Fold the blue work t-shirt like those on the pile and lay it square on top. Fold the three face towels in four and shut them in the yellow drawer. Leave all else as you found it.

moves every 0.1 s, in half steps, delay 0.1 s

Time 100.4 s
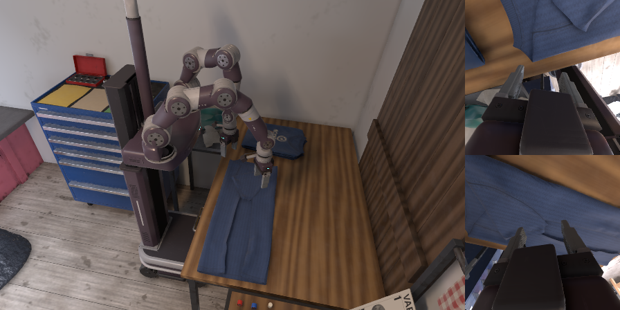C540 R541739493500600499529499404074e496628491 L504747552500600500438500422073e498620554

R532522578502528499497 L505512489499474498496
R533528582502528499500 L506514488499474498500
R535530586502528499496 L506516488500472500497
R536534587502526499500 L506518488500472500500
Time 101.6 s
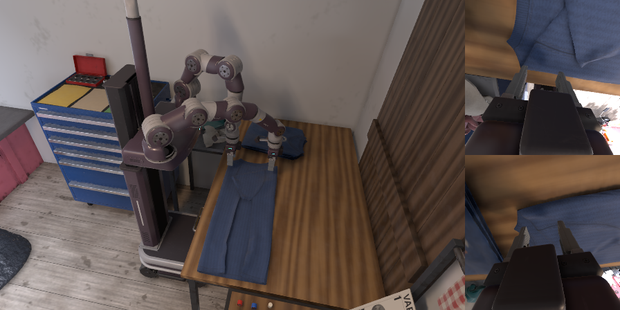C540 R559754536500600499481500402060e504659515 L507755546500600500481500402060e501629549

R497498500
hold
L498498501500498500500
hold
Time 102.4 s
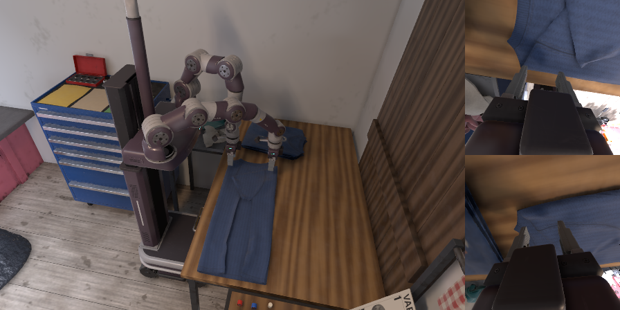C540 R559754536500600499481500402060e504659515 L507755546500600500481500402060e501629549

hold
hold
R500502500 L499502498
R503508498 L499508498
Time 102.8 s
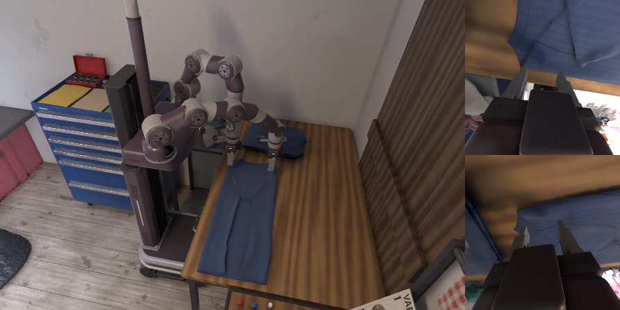C540 R559754536500600499481500402060e505659515 L508755546500600500481500402060e501629549

R509518499 L499516496
R512528499 L499524496
R513532498 L499526496
R514528499502500499500 L498526497
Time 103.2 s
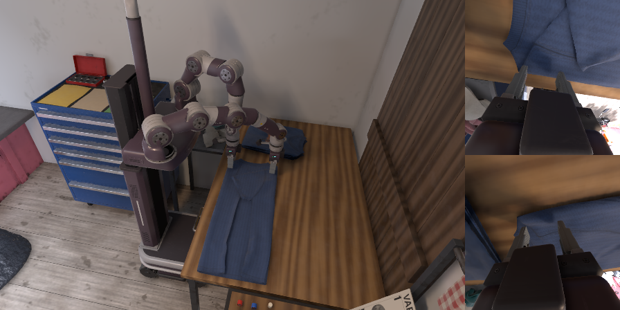C540 R562759536500600499481499402060e505666514 L508760546500600500481500402060e502632548

R510520500 L498518497
R504512499 L499510498
L499504498
R499500498 L497500500
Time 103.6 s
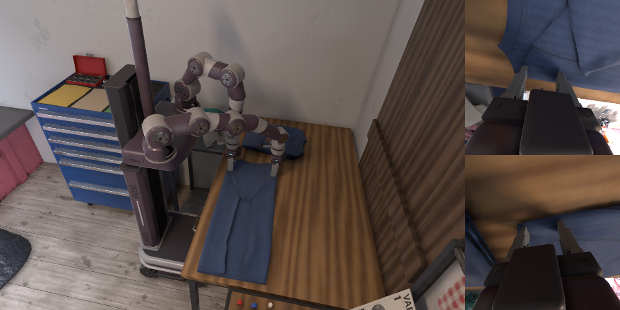C540 R564764535500600500481500402060e506675514 L508764545500600500481500402060e504637547

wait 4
L499498498
hold
hold
hold
R497500500 L499500498
R497504500 L499502498
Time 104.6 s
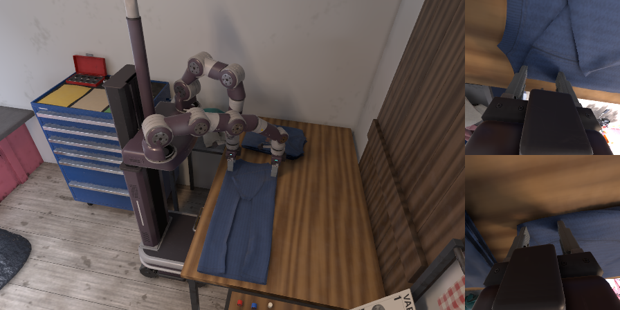C540 R564764535500600500481500402060e506675514 L508764545500600500481500402060e504637547

R497504500 L497504500
R499504498
R499504498 L497502500
R497504500 L499504498
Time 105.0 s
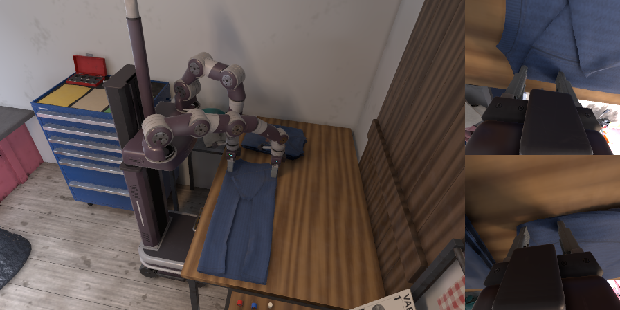C540 R564765535500600500481500402060e506676514 L508765545500600500481500402060e504638547

R497506500
R497504500 L497502500
R496504498 L498504501
R496504498499498498492 L500504500500500500492
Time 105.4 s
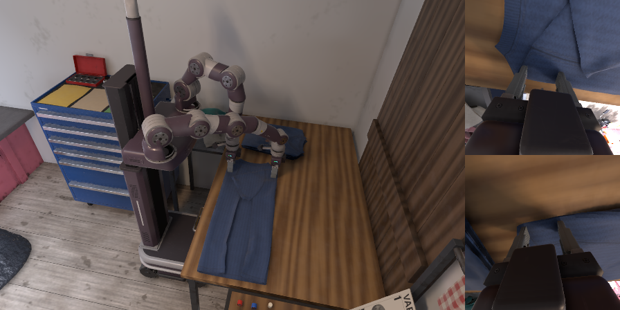C540 R564766535500600500481500402060e506677514 L508766545500600500481500402060e504639546

R496504495 L498502497
R495504494500500500492 L497500492500500500490
R496504491 L497500492500500500492
R495504489501500502492 L497502492500500500490
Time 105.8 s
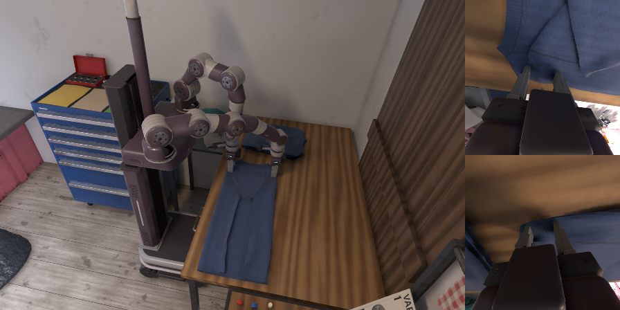C540 R564766535501600500482500402044e506676514 L508766544500600500481500402044e504639546

R495504489 L497502492
R495504489498500501493 L499502491500500500490
R493504488 L497502490
R495504489500500500491 L496502491500500500492
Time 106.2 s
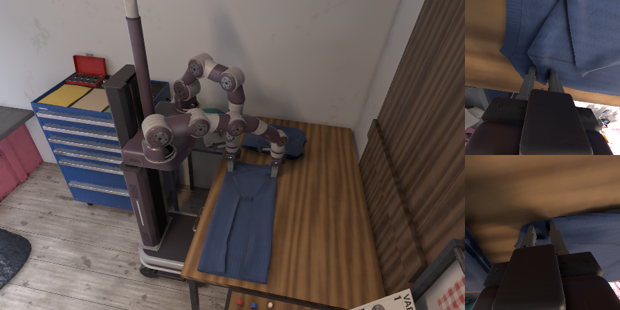C540 R564766533501600500482500402030e507675513 L507766543500600500481500402030e504640544

R495504489 L497502492
R495504489500500500492 L497502492500500500492
R495504489 L497502492
R495504489498500501492 L497502492500500500492
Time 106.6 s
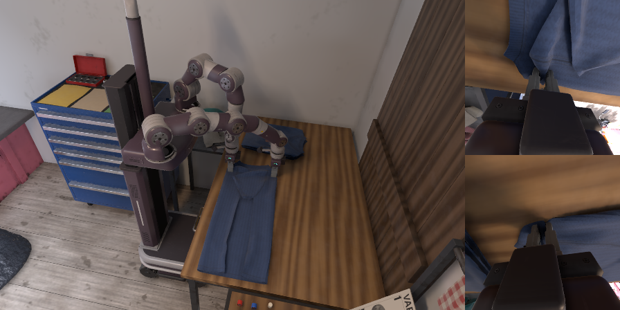C540 R563766531501600500482500402015e507673512 L507766541500600500482500402016e503640543

R493504488 L499504491
R495506489500502500495 L496504491
R495506489500502500495 L496502491
R495504489 L497502492
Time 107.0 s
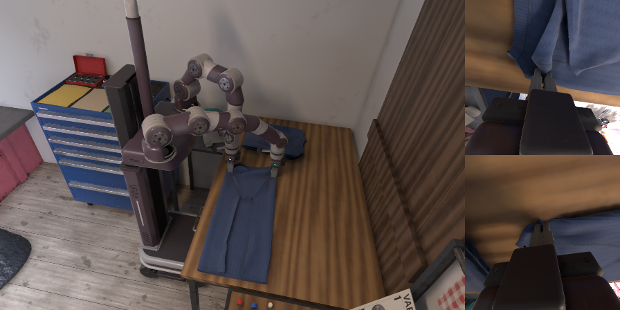C540 R563766530502600500481500402005e507672511 L507766539500600500482500402009e502640542

hold
L499504498
hold
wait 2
R496500495 L498498497
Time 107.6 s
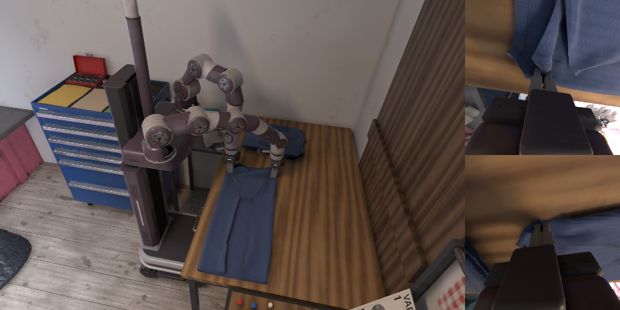C540 R563766529501600500481500402005e507671511 L507766538500600500482500402009e502640541

R495494494500500503500 L498492497
R496482491 L496480495499502498500
R496468491501500502500 L497466492
R495454486 L493456488
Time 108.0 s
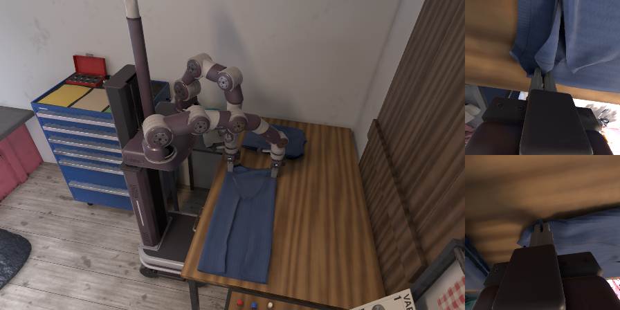C540 R563764528500600500481500402004e507669510 L507763537500600500481500402008e501638541

R496446481500500500490 L494448482
R494444475 L495446476
R493448473 L493450473
R494460478 L494462478
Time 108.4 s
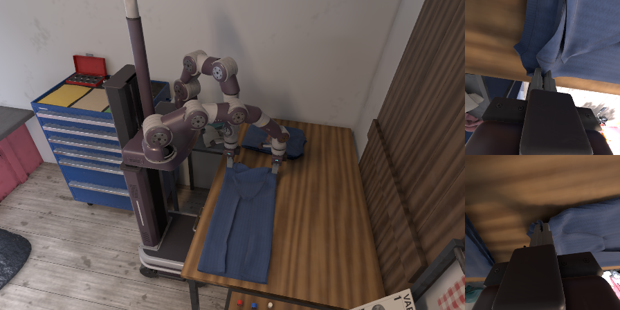C540 R562753523500600500481500402004e507657508 L506752533500600500481500402008e495628542

R495474484 L494476485
R496482488 L496482488
R496482488 L496484488
R495480486 L495484489
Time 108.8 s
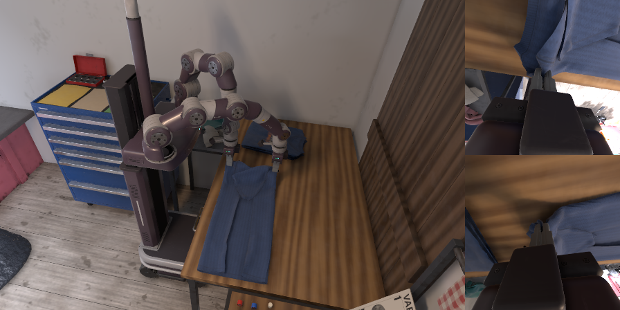C540 R561747520500600500481500402004e506651506 L505747530500600500481500402008e491622541

R494474478 L492490493
R491466467
R493470473 L497498500
hold
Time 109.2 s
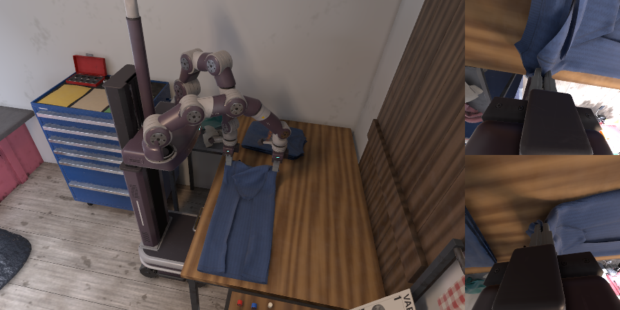C540 R560741514500600500481500402004e505644502 L504745528500600500481500402008e490621541

hold
R500498500
hold
L497498500502500499500
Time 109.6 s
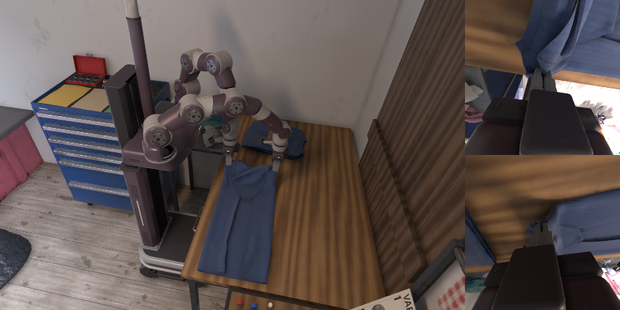C540 R560741514500600500481500402004e505643502 L504745528500600500481500402008e490621541

hold
R498496501 L499496498
R502494503 L500490497
R505488506 L503476490
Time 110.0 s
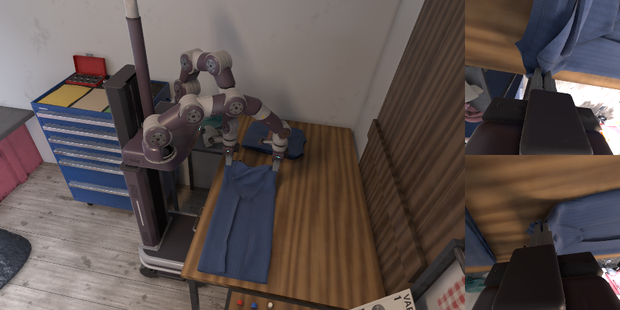C540 R560740514500600500481500402004e505643502 L504745528501600500481501402008e489620541

R507482510 L505462486
R509480509 L503464488
R506486508 L503476490
L501488494
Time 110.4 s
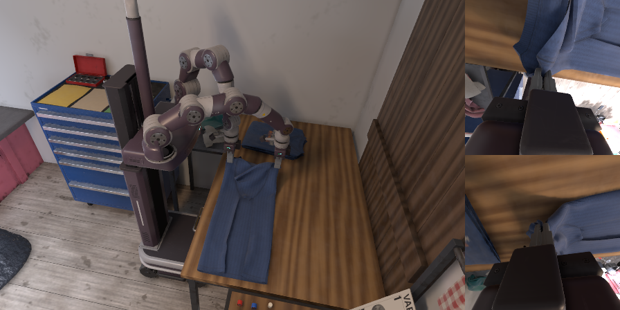C540 R562737516500600500481500402004e505643502 L506738526501600500481500402008e487616543

L499494498
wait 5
R498498501
hold
hold
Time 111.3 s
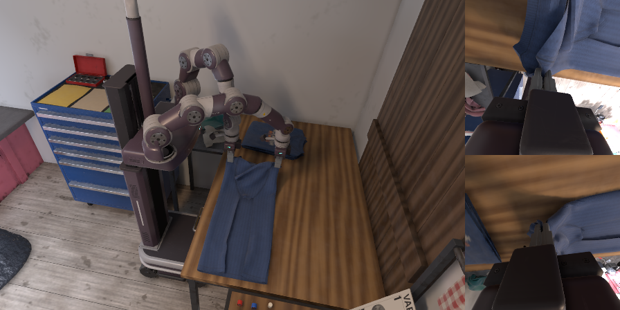C540 R562737516500600500481500402004e505643503 L506737525501600500481500402008e486615543

hold
B500497500
B500490500
B499480500
B499470500
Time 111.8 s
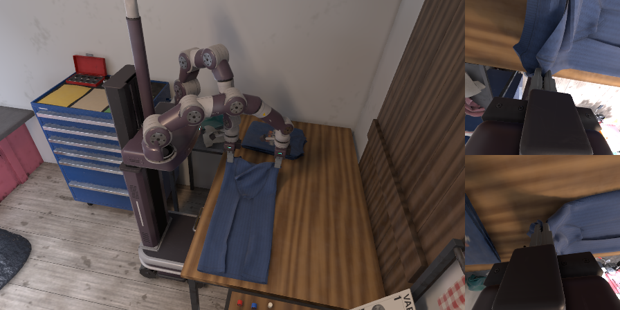C540 R562737515500600500481499402004e505643501 L506737524501600500481500402008e486615541

B498461500
B498454500
B498447501
B498441501
